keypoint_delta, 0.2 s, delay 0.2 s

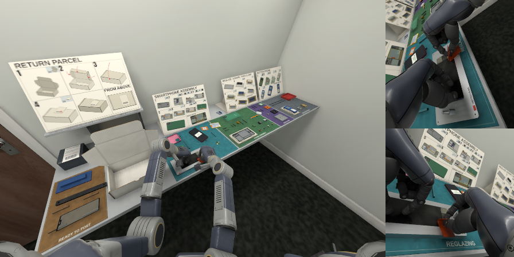R 45 627 485, -28 88 39, -12 -43 90, 0, tips 14 36 125, 18 44 122, 7 45 63, -10 43 56, -22 42 51. L -49 634 440, -2 100 -2, -76 -2 -65, 5, tips 15 -32 124, 15 -62 125, 6 -44 74, -10 -40 66, -22 -39 60. Base. Head 0 40. Camera 663, 0 64 76, 100 0 0

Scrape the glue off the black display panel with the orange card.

R481502534503503497502499505t506520492i503484490m500500500r500500500l500500500 L500503500496500496502500502i499499501m500500500r500500500l500500501 B500500500 E500500
